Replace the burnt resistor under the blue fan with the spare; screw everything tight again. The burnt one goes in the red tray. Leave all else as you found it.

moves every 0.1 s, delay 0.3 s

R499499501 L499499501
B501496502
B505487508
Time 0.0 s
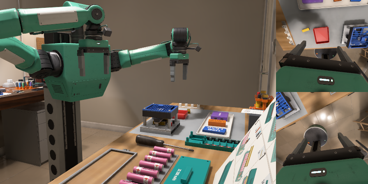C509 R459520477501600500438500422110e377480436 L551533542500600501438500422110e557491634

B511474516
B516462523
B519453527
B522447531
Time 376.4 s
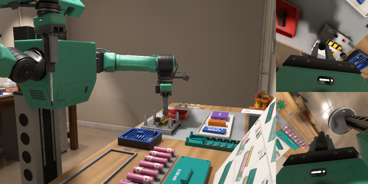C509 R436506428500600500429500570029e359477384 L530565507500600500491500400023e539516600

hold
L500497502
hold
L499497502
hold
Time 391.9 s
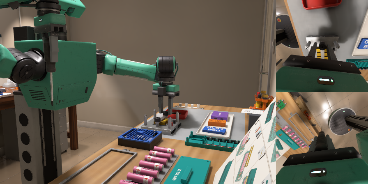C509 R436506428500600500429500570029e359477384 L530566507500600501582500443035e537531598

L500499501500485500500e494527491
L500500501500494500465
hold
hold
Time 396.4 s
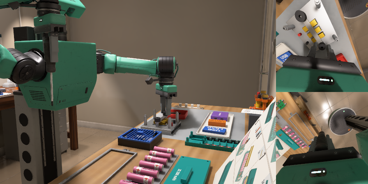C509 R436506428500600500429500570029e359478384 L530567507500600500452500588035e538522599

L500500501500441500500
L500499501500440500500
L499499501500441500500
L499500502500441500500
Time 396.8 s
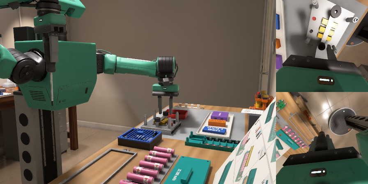C509 R436506428500600500429500570029e359478384 L530567507500600500402500517035e538524599

L499500501500441500500
L500499501500440500500e500502500
L500499501500440500500
L499499501499441500500
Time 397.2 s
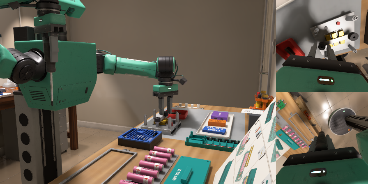C509 R436506428500600500429500570029e359478384 L530567507500600500433501426035e538527598

L499500501499441500500
L500499501500441500500
L499499501500441500500e499505497
L499499501500452500500
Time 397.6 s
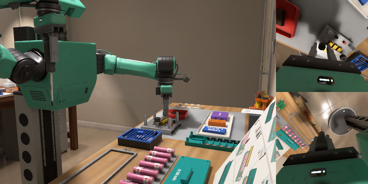C509 R436506428500600500429500570029e359478384 L530567507500600500505500400035e538528598

L499499501500468500500
L499499501500477500500
L499499501499479500500
L500500501499480500500
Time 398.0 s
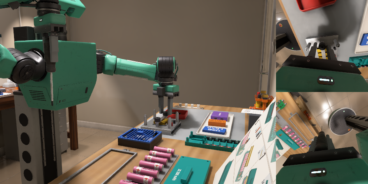C509 R436506428500600500429500570029e359478384 L530567507500600501580500441035e537531598

L500500501500481500500e494526492
L499499501500488500500e493530491
L499500502
hold
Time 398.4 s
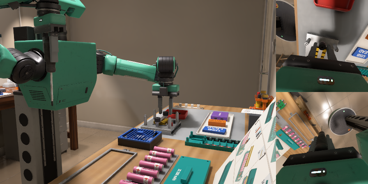C509 R436506428500600500429500570029e359478384 L530567507500600500594500465035e537532598

hold
hold
L500499501500500500465
hold
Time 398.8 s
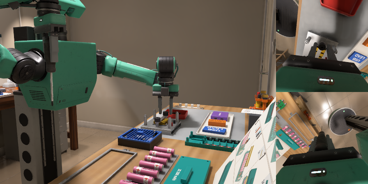C509 R436506428500600500429500570029e359478384 L530567507500600500597500475035e535539596

hold
hold
L499499501500504500500e501496500
L499499500500525500500e507473505
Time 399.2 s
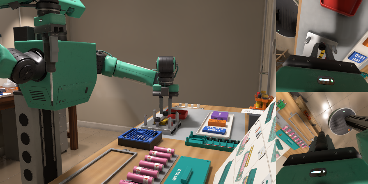C509 R436506428500600500429500570029e359478384 L530567507500600500597500475024e535539596

L499499501500547500500e508466508
L499499501500557500500
L499499501500560500500
L499499501500559500500
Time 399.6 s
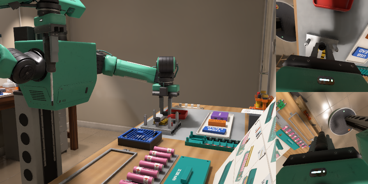C509 R436506428500600500429500570029e359478384 L530567507500600500588500452024e536534597

L499499501500559499500e501494500
L499499501500559499500
L499499501500560500500
L499499502500559500500e501494501
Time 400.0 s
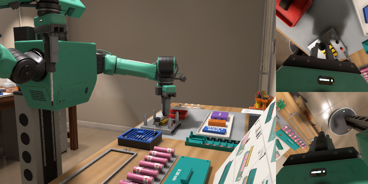C509 R436506428500600500429500570029e359478384 L530567507500600500506500400024e538528598

L499499502500560500500
L499499502500560500500
L499499502500559500500
L499499502500559500500e501493502
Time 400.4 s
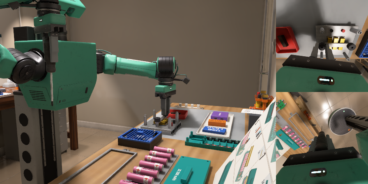C509 R436506428500600500429500570029e359478384 L530567507500600500434500425024e538526598

L500499502500559500500
L500499502500560500500
L500499502500559500500
L500499502500559500500
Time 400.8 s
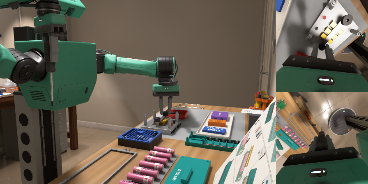C509 R436506428500600500429500570029e359478384 L530567507500600500401500516024e538523599

L500499502500560500500
L500499502500559500500e501493502
L500499501500559500500
L500499501500559500500
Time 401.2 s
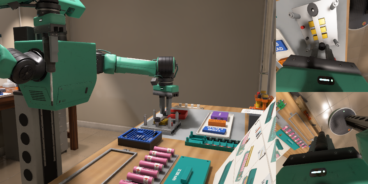C509 R436506428500600500429500570029e359478384 L530567507500600500451500587024e538523599

L500499501500559500500
L500499501499560500500
L500499501499556500500e500497501
L500499501499534500500
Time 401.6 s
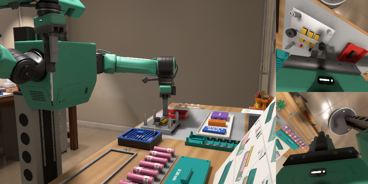C509 R436506428500600500429500570029e359478384 L530567507500600500537500593024e539521599

L500499501499512500511
hold
hold
hold
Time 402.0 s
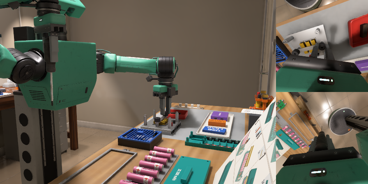C509 R436506428500600500429500570029e359478384 L530567507500600500579500561024e539520599

L499499501500495500500
L499499501500475500500
L500500501500453500500
L500500501500443500500e500502499
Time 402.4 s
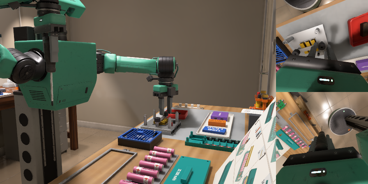C509 R436506428500600500429500570029e359478384 L530567507500600500578500563035e539520600

L499499501500441500500
L499499501500441500500
L499499501500441500500
L500499501500440500500e500502499
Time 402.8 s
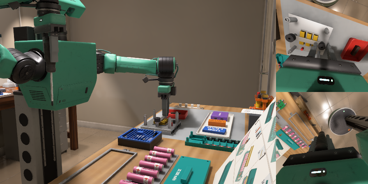C509 R436506428500600500429500570029e359478384 L530567507500600500522500598035e538521600

L500500501500441500500
L500500501500440500500
L499499501500440501500
L499499501500441500500e500502499
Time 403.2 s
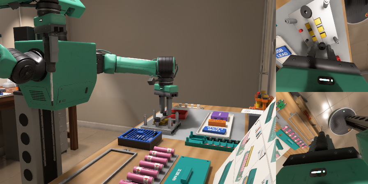C509 R436506428500600500429500570029e359478384 L530567507500600500429500571035e538523599

L499499501500441500500
L500499501500441500500
L500500502500440500500
L499500501500440500500e500503500
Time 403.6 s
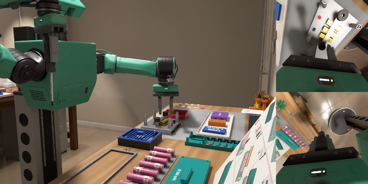C509 R436506428500600500429500570029e359478384 L530567507500600500401500488035e538524599

L499499501499441500500
L500498501499441500500
L500499501500440500500
L499500501500440500500
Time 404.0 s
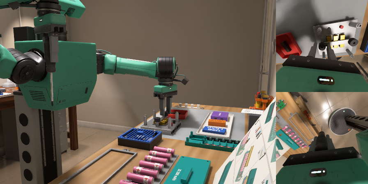C509 R436506428500600500429500570029e359478384 L530567507500600500447500415035e538526599

L499500501500441500500e499505498
L499499501500441500500
L499499501500443500500
L499500501499457500500
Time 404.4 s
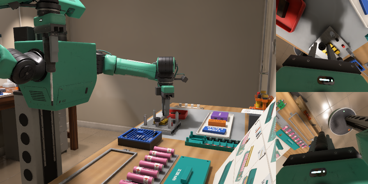C509 R436506428500600500429500570029e359478384 L530567507500600501533500406035e538529598

L500499501499471500500e500500501
L500499502500478500500
L499499501500479500500
L499499500500480500500e497515495
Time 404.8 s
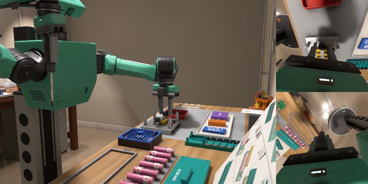C509 R436506428500600500429500570029e359478384 L530567507500600500584500446035e537531598

L499499501500483500500e493531492
L500500502500491500500
L500500502500498500465
hold
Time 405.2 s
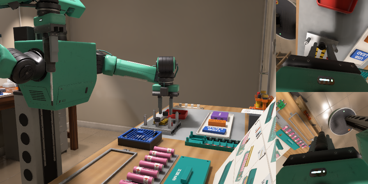C509 R436506428500600500429500570029e359478384 L530567507500600500596500474035e536537596

hold
hold
hold
hold
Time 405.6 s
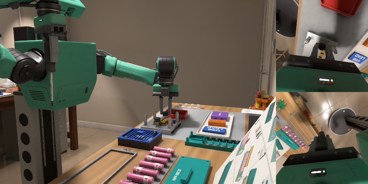C509 R436506428500600500429500570029e359478384 L530567507500600500597500475024e535539596

L499499500500525500500e506476505
L499499501500550500500e508466508
L499499501500559500500
L499500501500559500500
L499500501499560500500
L499500501499560500500e501493502
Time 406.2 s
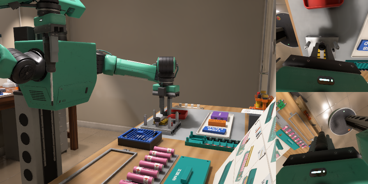C509 R436506428500600500429500570029e359478384 L530567507500600501575501434024e537531598

L499500501500560500500
L499500501500559500500
L499500502499559500500
L499500502499560500500
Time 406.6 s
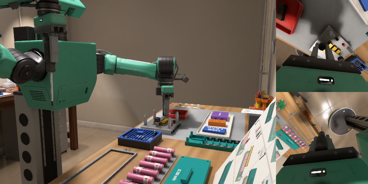C509 R436506428500600500429500570029e359478384 L530567507500600501495501400024e538528598

L499500502500559500500e501493502
L499500502500559500500
L499500502500559500500
L500500502500559500500
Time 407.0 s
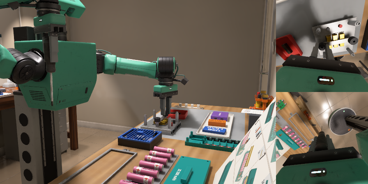C509 R436506428500600500429500570029e359478384 L530567507500600500419500442024e538526599

L500500502500560500500
L500500502500559500500
L500500502500559500500e501494501
L500500502500559500500
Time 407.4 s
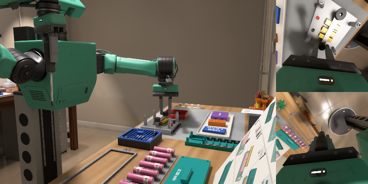C509 R436506428500600500429500570029e359478384 L530567507500600500407500538024e538524599

L500500502500559500500
L500500502500560500500
L500500502500560500500
L500500501500558500500e500496499
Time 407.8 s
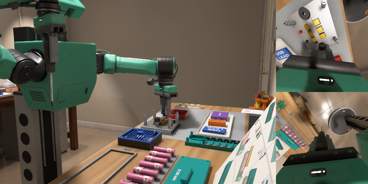C509 R436506428500600500429500570029e359478384 L530567507500600500461500592024e538522599

L500500501500551500500
L500501501500542500500
L500501501500532500500
L500501501500523500500
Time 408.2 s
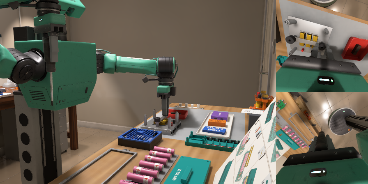C509 R436505428500600500429500570029e359478384 L530567507500600500546500589024e539521599

L500501501500513500500
hold
hold
hold
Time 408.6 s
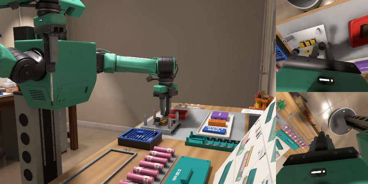C509 R436506428500600500429500570029e359477384 L530567507500600500579500561023e539520599

hold
L500500501500511500500
L500500501500520500500
L499500502499514500500
L499500502499506500500
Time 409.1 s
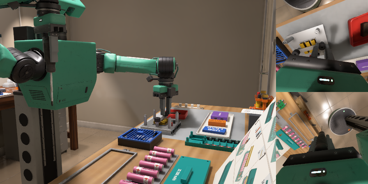C509 R436506428500600500429500570029e359477384 L530567507500600500581500559023e539520599

L499500502500502500500
hold
hold
L499500501500506500500
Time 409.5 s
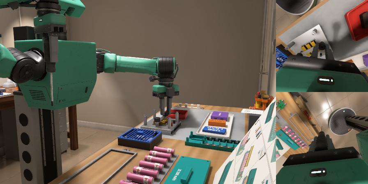C509 R436506428500600500429500570029e359477384 L530567507500600500590500544022e538520600

L499500502500510500500e501496500
L499500502500508500500
hold
hold
hold
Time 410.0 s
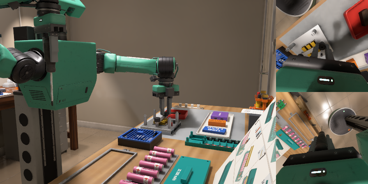C509 R436506428500600500429500570029e359478384 L530567507500600500593500537022e539519600

hold
L499500501500512500500
L499500501500522500500
L499500501500517500500
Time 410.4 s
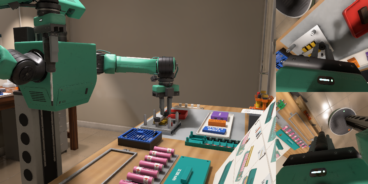C509 R436506428500600500429500570029e359478384 L530567507500600500593500536022e539519600

hold
hold
hold
hold
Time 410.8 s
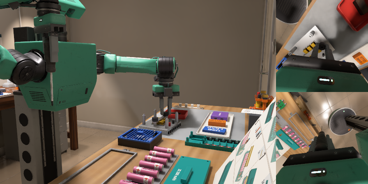C509 R436506428500600500429500570029e359478384 L530567507500600500599500517022e539519600

L499500501500501500514
hold
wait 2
L500492501
L500480501
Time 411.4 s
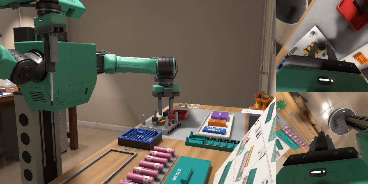C509 R436506428500600500429500570029e359478384 L530567507500600500599500516036e539519599

L498472495500491500473
L495472484500477500500
L493480475500465500500
L492490468500455500500e501493466
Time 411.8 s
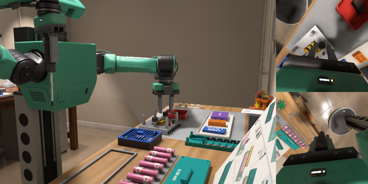C509 R436506428500600500429500570029e359478384 L530564507500600500599500515036e539518599

L491497465500450500500e500497462
L490500463499448500500e499497463
L490501464499448500500e497499462
L491497464500448500500
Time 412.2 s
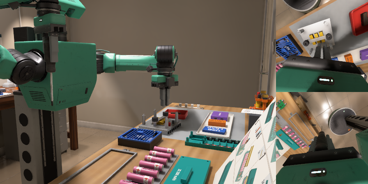C509 R436506428500600500429500570029e359477384 L528555497500600501580500560009e540513588

L491499464500447500500
L491500464500447500500
L491499464499448500500
L491500464499448500500e489499463
